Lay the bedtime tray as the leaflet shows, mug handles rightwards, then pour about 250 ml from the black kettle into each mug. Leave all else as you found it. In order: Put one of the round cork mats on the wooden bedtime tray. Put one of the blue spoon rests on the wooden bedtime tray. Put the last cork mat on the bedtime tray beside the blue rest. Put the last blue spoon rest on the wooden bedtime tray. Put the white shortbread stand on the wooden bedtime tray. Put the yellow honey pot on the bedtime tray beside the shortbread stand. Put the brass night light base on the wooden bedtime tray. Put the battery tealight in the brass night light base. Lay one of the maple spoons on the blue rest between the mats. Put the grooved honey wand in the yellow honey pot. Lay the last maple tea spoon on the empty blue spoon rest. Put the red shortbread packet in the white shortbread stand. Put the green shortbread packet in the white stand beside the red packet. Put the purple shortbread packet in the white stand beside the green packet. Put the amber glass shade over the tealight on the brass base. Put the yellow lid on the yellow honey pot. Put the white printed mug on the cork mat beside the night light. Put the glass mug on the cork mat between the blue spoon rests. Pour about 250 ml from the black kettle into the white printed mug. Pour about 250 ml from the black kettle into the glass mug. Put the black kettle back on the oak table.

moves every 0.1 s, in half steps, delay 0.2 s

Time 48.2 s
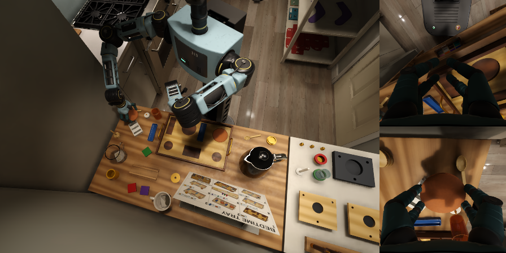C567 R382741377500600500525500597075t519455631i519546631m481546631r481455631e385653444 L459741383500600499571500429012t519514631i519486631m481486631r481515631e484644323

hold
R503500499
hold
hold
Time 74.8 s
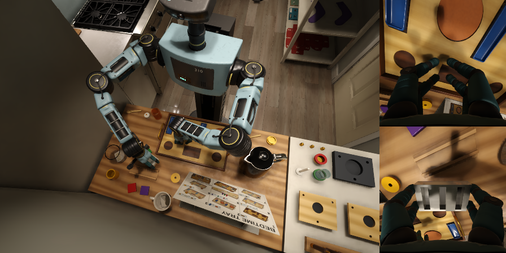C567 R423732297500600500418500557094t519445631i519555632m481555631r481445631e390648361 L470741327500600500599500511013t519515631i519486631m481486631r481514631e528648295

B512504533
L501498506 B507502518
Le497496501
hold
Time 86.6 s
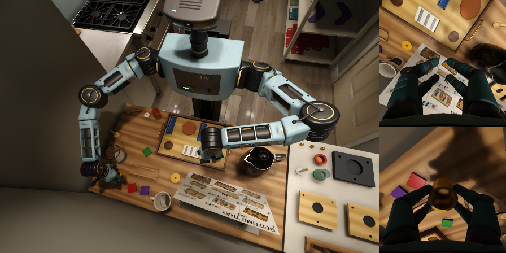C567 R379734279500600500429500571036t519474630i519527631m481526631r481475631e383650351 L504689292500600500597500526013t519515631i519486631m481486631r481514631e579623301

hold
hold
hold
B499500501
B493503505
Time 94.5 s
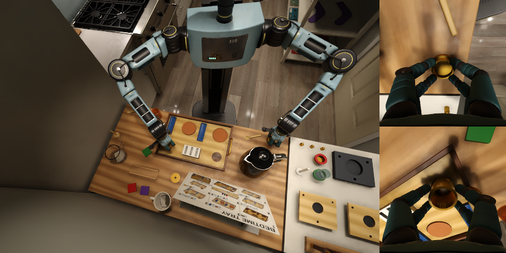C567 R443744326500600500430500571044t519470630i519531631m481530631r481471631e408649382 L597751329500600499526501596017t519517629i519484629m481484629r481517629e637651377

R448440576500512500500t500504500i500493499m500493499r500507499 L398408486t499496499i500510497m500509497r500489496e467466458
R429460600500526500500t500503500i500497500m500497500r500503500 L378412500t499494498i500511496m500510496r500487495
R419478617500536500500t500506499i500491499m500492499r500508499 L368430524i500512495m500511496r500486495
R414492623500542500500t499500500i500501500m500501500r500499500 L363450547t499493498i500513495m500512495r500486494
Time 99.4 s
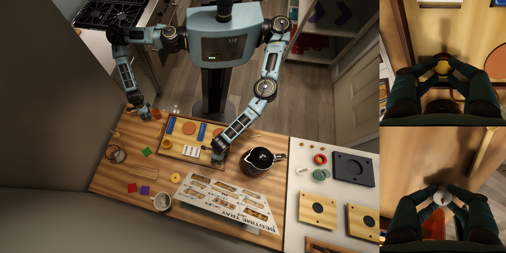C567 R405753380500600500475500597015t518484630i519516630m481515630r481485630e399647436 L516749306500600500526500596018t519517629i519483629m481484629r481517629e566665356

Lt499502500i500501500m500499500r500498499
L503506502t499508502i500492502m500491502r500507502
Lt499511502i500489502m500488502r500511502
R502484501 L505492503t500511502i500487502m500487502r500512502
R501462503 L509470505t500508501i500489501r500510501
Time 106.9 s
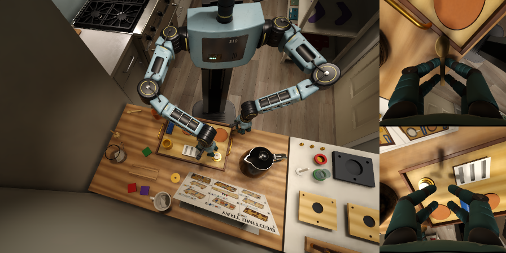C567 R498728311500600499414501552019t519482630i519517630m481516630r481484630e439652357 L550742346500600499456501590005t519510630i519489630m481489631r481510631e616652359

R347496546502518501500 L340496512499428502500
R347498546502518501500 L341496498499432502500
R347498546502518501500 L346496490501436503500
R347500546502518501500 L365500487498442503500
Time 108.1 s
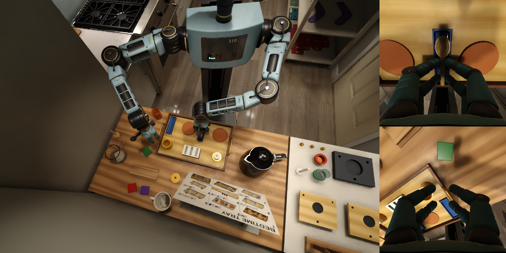C567 R420725332501600500434501575023t519480631i519520631m481520631r481481631e398648405 L495746349500600500403500526005t519510630i519489630m481489631r481510631e568666356

R351498544499516502500
R351498544499514502500
R349498546499514502500
R355496544501514503500
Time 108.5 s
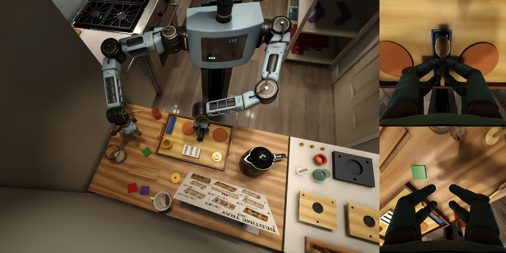C567 R395725339501600500441501581023t519480631i519520631m481520631r481481631e397647413 L495746349500600500403500526005t519510630i519489630m481489631r481510631e568666356

R363496542501514503500
R387502534501512503500
R419512525
R453516515
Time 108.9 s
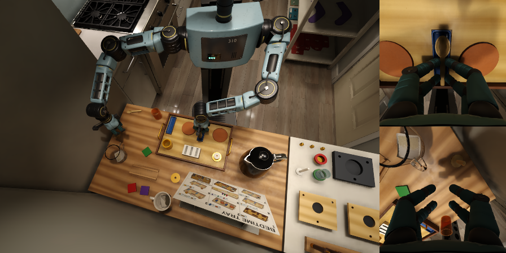C567 R373725345501600500447501585023t519480631i519520631m481520631r481481631e397647415 L495746349500600500403500526005t519510630i519489630m481489631r481510631e568666356

R479510508499502502500
R493504503 L503498502
hold
hold
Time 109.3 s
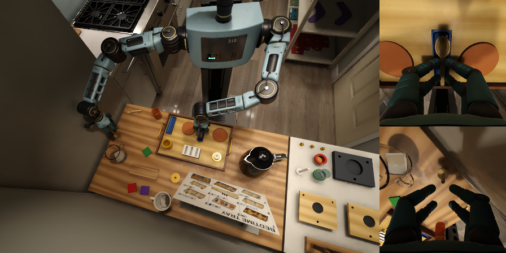C567 R362727348501600500450500587023t519480631i519520631m481520631r481481631e397648413 L495746349500600500403500526005t519510630i519489630m481489631r481510631e568666356

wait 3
R506496501 L503500502
R508496503
hold
L503498502
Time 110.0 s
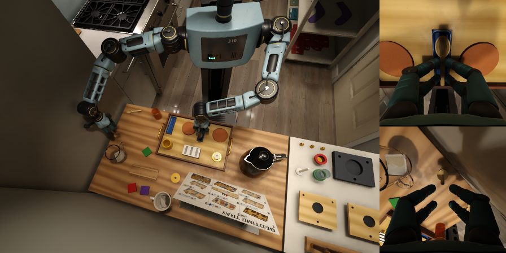C567 R362727348501600500450500587023t519480631i519520631m481520631r481481631e397648413 L495746349500600500403500526005t519510630i519489630m481489631r481510631e568666356

L503498502
hold
Lt500492497m500516492
R502502501t500501500i500499500m500499500r500501500 L503502502t500493497i500513494m500514493r500487493
R502514501t500504499i500494499m500494499r500506499 L504508500500502500500t500494498i500511495m500512494r500488494
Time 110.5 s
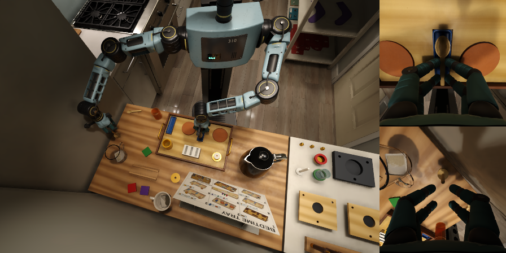C567 R362727348501600500450500587023t519480631i519520631m481520631r481481631e397648413 L496746349500600500403500526005t519510630i519489630m481489631r481510631e568666356

R499526502501502503500t500501500i500500501m500500501r500501500 L506516501t500495498i500510496m500511495r500489495
R501534503t500504499i500495499m500495499r500505499 L504518500i500509497m500510496r500490496
R501534503t500500501i500500501m500500501r500500501 L503518502t500495498m500509496
R503532502t500503499i500494498m500494498r500505499 Lt500496499i500508497r500491497
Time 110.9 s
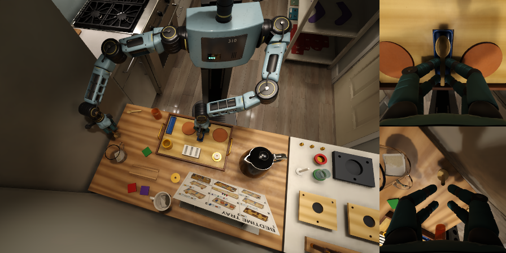C567 R362731348500600500451500587019t519482631i519517631m481518631r481484630e397648411 L496748348500600500404500527006t519511631i519489631m481489631r481511631e568667356

R502526501t500504501i500496501m500496501r500503501
R501516503r500504500
R503510502t500504501i500497501m500497501r500503501 Li500507497m500508497
Rt500505500i500496500m500495500r500504500 Lr500491496
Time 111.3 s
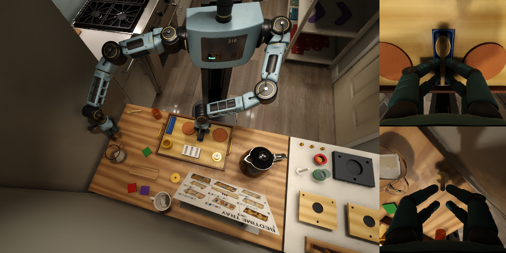C567 R362736348500600500451500587010t519486631i519513631m481513631r481487631e397650409 L496750349500600500404500527006t519511631i519489631m481489631r481511631e568668357

R503500502t500506500i500495500m500495500r500504501
Rt500501499i500499500m500495500r500505500
Rt500500499m500495500r500505500 Lr500492497
Rt500505498i500494497m500497498r500503498
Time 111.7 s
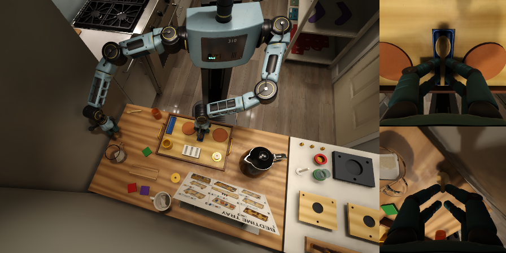C567 R362737348499600500451500587006t519490632i519511632m481509631r481491631e398650409 L496750349500600500404500527006t519511631i519489631m481489631r481511631e568668357

Rt500509497i500489495m500493496r500507496
hold
hold
Rt500506498 Lt500497499i500505498m500505498r500495498
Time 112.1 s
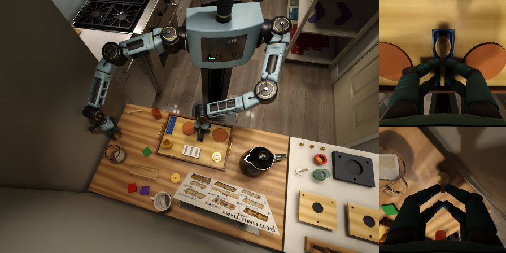C567 R362737348500600500451500587004t519491631i519511631m481506630r481494630e398650409 L496750349500600500404500527006t519511631i519489631m481489631r481511631e568668357

L503496502t500499500i500501500m500501500r500499500
Lt500502500i500498500m500498500r500502500
R503494502 L501492503t500504500i500496500m500496500r500504500
R506476501 L501480503t500505500i500496500m500496500r500504500
R514454500 L501460503t500501500i500500499m500500499r500500499
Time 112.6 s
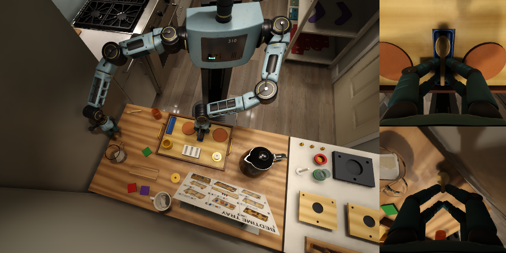C567 R362737348500600500451500587004t519490631i519511631m481506630r481494630e398650409 L496750349500600500404500527009t519512631i519487631m481488631r481512631e568668356

R542436493 L503434502t500511500i500489500m500489500r500511500
R574428487 L503410502t500522500i500477500m500477500r500522500
R605436478 L503398502t500522499i500477500m500477500r500523500
R627452473 L503396502i500484500m500484500
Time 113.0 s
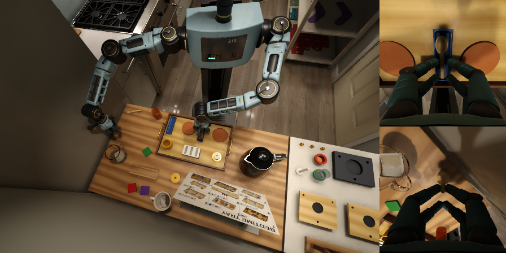C567 R366730347499600500451500587004t519490631i519511631m481506630r481494630e397647414 L496742349500600500404500527023t519520632i519481631m481481631r481519631e570663355

R641466470 L502414501t500506500
R649476468 L502436501t500502500
R651480469 L501462503r500502500
R651484469
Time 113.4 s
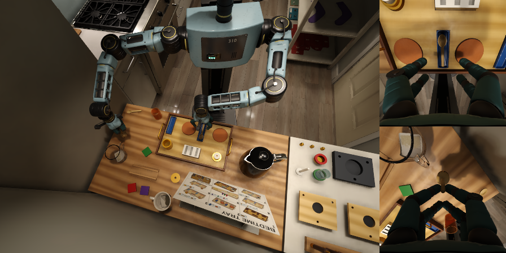C567 R383722343499600500451499587004t519490631i519511631m481506630r481494630e397646416 L496728349500600499404500527060t519538631i519462631m481463631r481537631e571657353

R651484469
R651484469
R651486469 L502498501
R652486467e515506422
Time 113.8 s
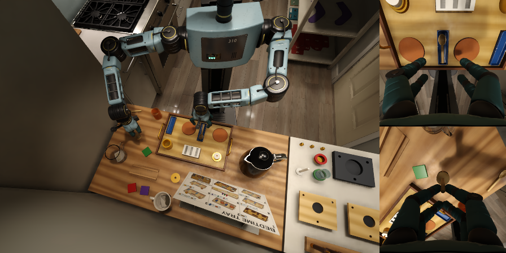C567 R407720338499600500451499587004t519490631i519511631m481506630r481494630e397647412 L496723349500600500404500527062t519539631i519462631m481462631r481539631e572655352

R651486469e523502413
R649484468
R640484471
R626486475
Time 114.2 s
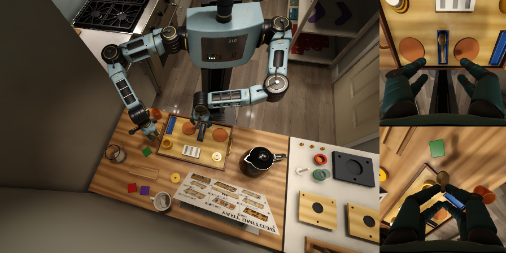C567 R431718332499600500451499587004t519490631i519511631m481506630r481494630e399648400 L496723349500600500404500527062t519539631i519461631m481462631r481539631e571655353

R603490479
R577492486
R545496492
R522496499
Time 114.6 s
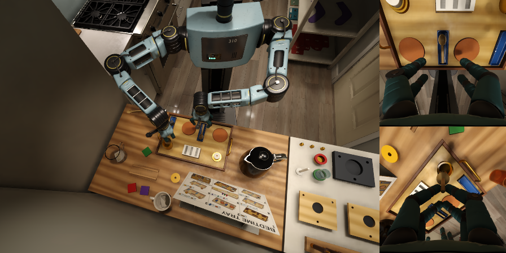C567 R454715327499600500451499587004t519490631i519511631m481506630r481494630e407649384 L496723349500600500404500527062t519539631i519461631m481462631r481539631e571655353

hold
R503498502
hold
hold
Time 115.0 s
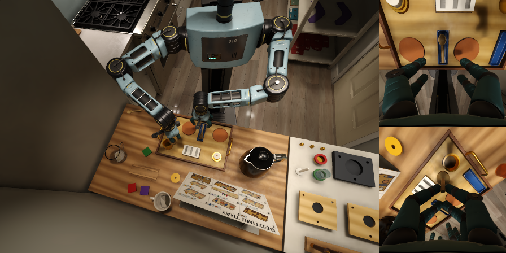C567 R458715327499600500451499587004t519490631i519511631m481506630r481494630e408649383 L496723349500600500404500527062t519539631i519461631m481462631r481539631e571655353

B501500498
B502501492
B505501482
B507502472
B510503463
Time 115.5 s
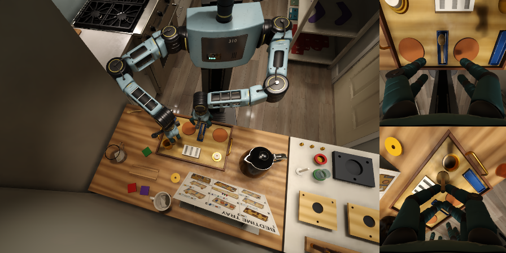C567 R457715327500600500452500588004t519490631i519511631m481506630r481494630e407649383 L495723349500600500404500528062t519539631i519461631m481462631r481539631e571655352

B512503455
B514503447
B516504440
B518504434
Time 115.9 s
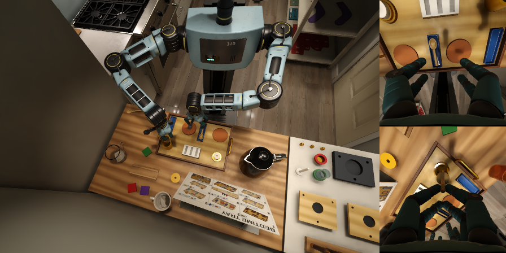C567 R445715331500600500463500593004t519490631i519511631m481506630r481494630e402649395 L486723348500600500408500540062t519539631i519461631m481462631r481539631e559655340

B519504428
B520504424
B521505421
B522505419
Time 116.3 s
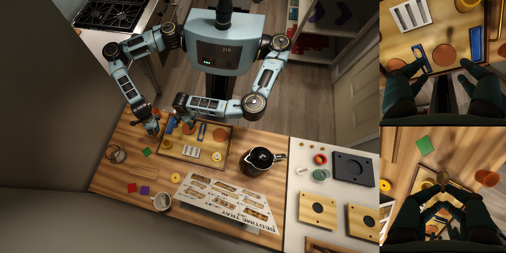C567 R429715340500600500480500598004t519490631i519511631m481506630r481494630e398649409 L472723349500600500417500555062t519539631i519461631m481462631r481539631e545655330

B522505418
B522505418
B521505420
B521504422
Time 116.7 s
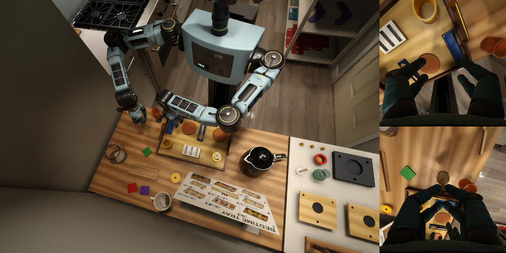C567 R410715356500600500504500600004t519490631i519511631m481506630r481494630e397649431 L454723355500600500432500573062t519539631i519461631m481462631r481539631e520655319

B520504426
B519504430
B517504436
B515504443
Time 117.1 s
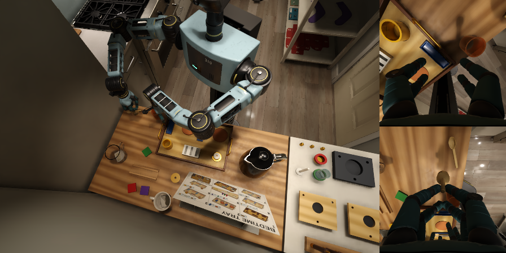C567 R395715379500600500530500595004t519490631i519511631m481506630r481494630e402649456 L437723366500600500454500589062t519539631i519461631m481462631r481539631e488655314

B513503450
B511503458
B509502466
B506502476
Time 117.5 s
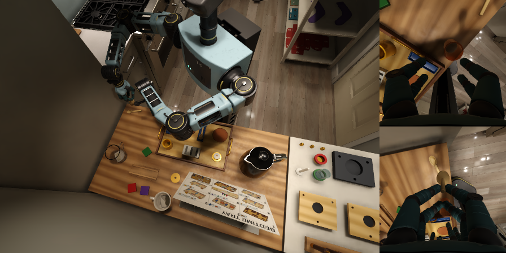C567 R389715393500600500544500590004t519490631i519511631m481506630r481494630e406649466 L428723374500600500467500594062t519539631i519461631m481462631r481539631e474655315

B504501485
hold
hold
L502500497500498500500 B500500500
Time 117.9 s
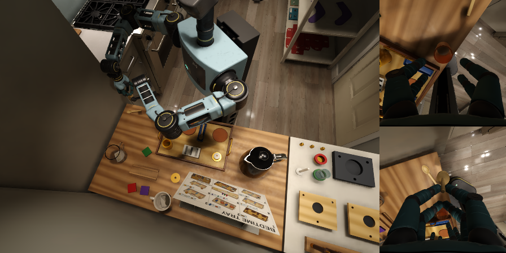C567 R386715401500600500551500586004t519490631i519511631m481506630r481494630e409649473 L424723379500600500475500597062t519539631i519461631m481462631r481539631e465655316

L497502482504486498500
L491504461508470495500
L483508433514450492500
R505498496 L477512408518432490500
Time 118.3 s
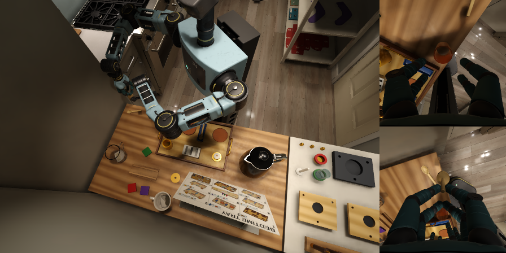C567 R386715401500600500551500586004t519490631i519511631m481506630r481494630e409649473 L424724378500600501471500596062t519539631i519461631m481462631r481539631e466655314

R518498483500494500500 L473516392519420488500
R533496462500484500500 L471518383520414487500
R555496438500474500500 L469518380521410485500
R571496415500464500500 L469518380523410486500
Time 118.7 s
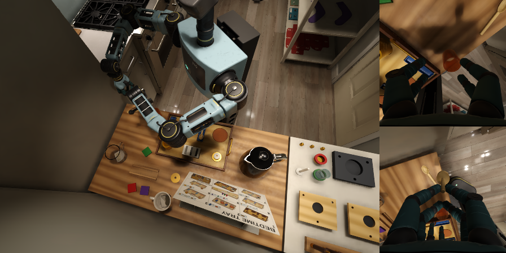C567 R387715400500600500549500587004t519490631i519511631m481506630r481494630e409650471 L420726364504599511438494578062t519539631i519461631m481462631r481539631e473659303

R585496400500456500500 L470518378523408486500
R593494391500450500500 L470518378522410488500
R598494387500446500500 L471518379522410488500
R599494385498444499500e481500382 L470518381522410488500
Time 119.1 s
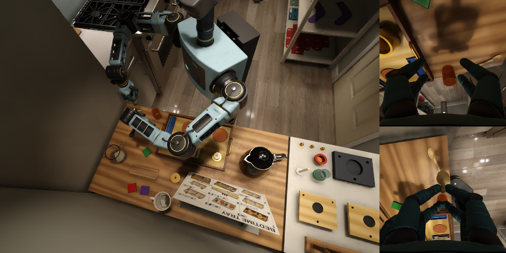C567 R398715386500600501531499595004t519490631i519511631m481506630r481494630e404651459 L414729344503596526407493536062t519539631i519461631m481462631r481539631e481662294

R599494385498450499500 L470518381523410493500
R598494387498456499500 L472518382521408501500
R598496387498460499500 L474518383517410511500
R599496385498460499500 L474518383516408517500
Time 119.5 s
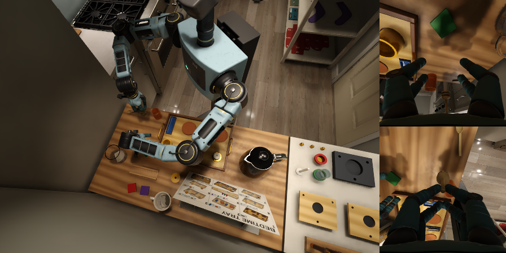C567 R412714369500600501504499600004t519490631i519511631m481506630r481494630e402651444 L409731327494593537400497491062t519539631i519461631m481462631r481539631e486665289

R599496385498458499500 L474518383515410521500
R597494386497456501500 L473518384514408523500
R592494392497456501500 L472518386514410523500
R585496400497460501500 L472518389514408523500
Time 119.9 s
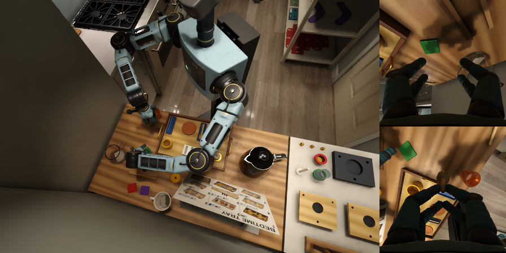C567 R430713348500600501478499597004t519490631i519511631m481506630r481494630e407652417 L404735305465587535423494437062t519539631i519461631m481462631r481539631e499668282

R568504420498466499500 L470516389513408525500
R550514442498474499500 L470516392513410525500
R531526465 L470516397511414523500
R515530483497492501500 L471514409512422522500
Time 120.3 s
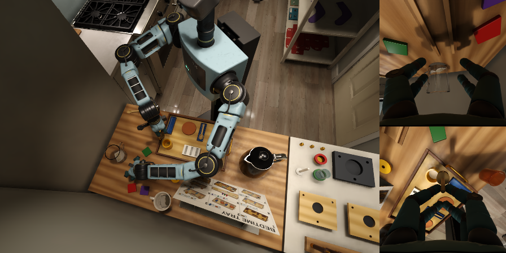C567 R443713333500600501458499591004t519490631i519511631m481506630r481494630e414652403 L399738288443580519460493409062t519539631i519461631m481462631r481539631e503670281

R506524494 L476510429510436518500
L482508449506452513500
L490504470502472508500
L495500490
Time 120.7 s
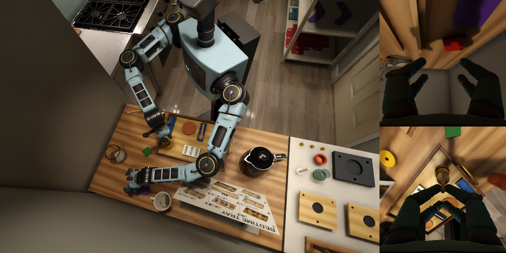C567 R447718328500600501452499588004t519490631i519511631m481506630r481494630e418655398 L394741269430571494508499400062t519539631i519461631m481462631r481539631e503673282

hold
hold
hold
L501498506500500500500
